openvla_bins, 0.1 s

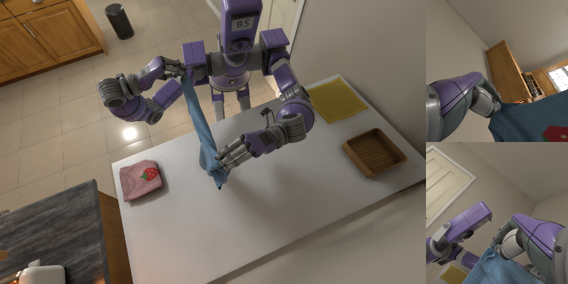R -109 -229 694, 79 -3 61, 47 -61 -64, 0, tips 11 48 121, 23 49 123, 3 60 127, -13 51 122. L 23 43 538, -82 53 23, 32 8 95, 0, tips 15 -47 121, 22 -54 125, 4 -53 124, -12 -50 122. Base. Camera 1833, -9 -47 -88

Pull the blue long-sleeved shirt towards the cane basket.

131 130 133 128 127 128 0 128 128 128 128 128 128 128 128 128 128 128 128 131 130 134 129 129 127 0 128 128 128 128 128 128 128 128 128 128 128 128 128 128 128
